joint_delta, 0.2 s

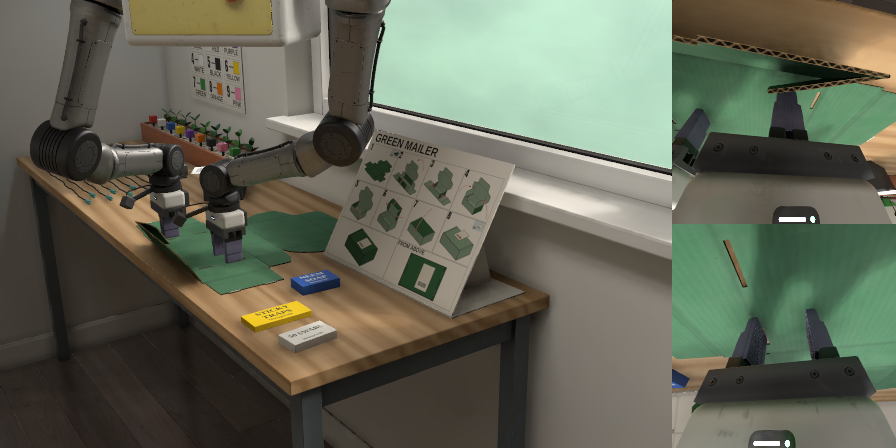R joints 19 -7 -88 65 19 -74 120, 210 141 795, 0 0 -100, 62 79 0, 50. L joints -22 13 -1 101 12 -79 -36, 248 305 818, 0 0 -100, 64 77 0, 0. Torso joints 577. Base. Camera -1323 -676 1421, 89 32 -31, 33 -94 -3

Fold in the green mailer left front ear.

R498500498489498512496499 L501502500500502498500501 B500500500
